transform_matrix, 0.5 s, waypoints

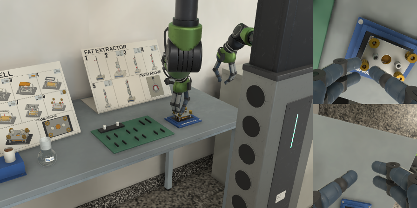R 389 -289 142, 0 0 -100, -95 -32 0, 20, tips 0 -19 146, 12 18 146, -12 18 146. L 361 -16 63, -2 2 -100, 27 -96 -2, 10, tips 0 14 145, 12 -13 146, -12 -13 146. Base. Camera -678 854 681, 75 -53 -40, -57 -82 2
right matrix: 0.320 -0.947 -0.002 0.389 -0.947 -0.320 -0.004 -0.289 0.003 0.003 -1.000 0.142; gripper: 0.020; thumb: 0.000 -0.019 0.146; index: 0.012 0.018 0.146; middle: -0.012 0.018 0.146
left matrix: 0.962 0.274 -0.018 0.361 0.274 -0.962 0.016 -0.016 -0.013 -0.021 -1.000 0.063; gripper: 0.010; thumb: 0.000 0.014 0.145; index: 0.012 -0.013 0.146; middle: -0.012 -0.013 0.146
base: 0.000 0.000 0.000

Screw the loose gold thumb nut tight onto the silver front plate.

right matrix: 0.320 -0.947 -0.002 0.389 -0.947 -0.320 -0.005 -0.290 0.004 0.004 -1.000 0.142; thumb: 0.000 -0.019 0.145; index: 0.012 0.019 0.147
left matrix: 0.725 0.689 0.005 0.365 0.689 -0.725 0.004 -0.017 0.006 0.001 -1.000 0.056; gripper: 0.005; thumb: 0.000 0.009 0.145; index: 0.012 -0.009 0.146; middle: -0.012 -0.009 0.146
